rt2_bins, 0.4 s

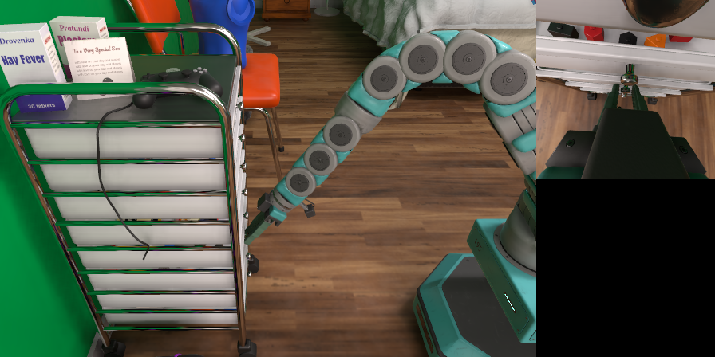R 702 -115 318, 58 0 -82, 0 -100 0, 22. Camera 649 612 1064, 0 -79 -61, -100 0 0

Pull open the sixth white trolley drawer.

0 123 128 128 128 128 128 255
